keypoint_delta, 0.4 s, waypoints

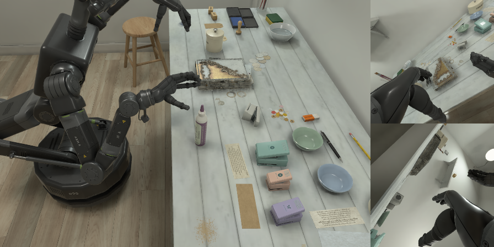R 26 639 753, 93 -7 -36, 34 -18 92, 96, tips 15 -12 123, 21 104 125, 4 106 126, -13 107 122, -28 104 102. L -49 513 984, 0 100 0, -100 0 -5, 96, tips 15 12 123, 21 -106 124, 4 -106 125, -13 -107 122, -28 -104 102. Camera 1503, 0 72 69, 100 0 0

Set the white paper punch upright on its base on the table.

R578445512474604507493611500t500500501i500502500m500499500r500500500l500500500 L500500500
